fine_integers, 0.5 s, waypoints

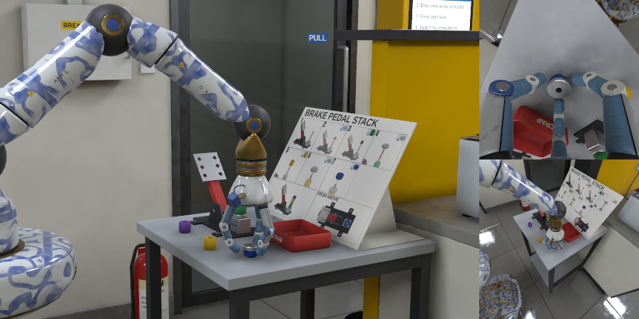R 580 20 864, 0 1 -100, -36 93 1, 44, tips 0 -30 146, 26 15 147, -26 15 147. Camera 172 -1291 1271, 28 95 -16, 96 -28 0
58021,2021,86351,-5751,30830,122,4357,0,-3009,14629,2575,1495,14663,-2563,1458,14670

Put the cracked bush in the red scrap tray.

58219,3306,90971,-5751,30827,122,4416,0,-3035,14623,2574,1507,14659,-2572,1470,14665
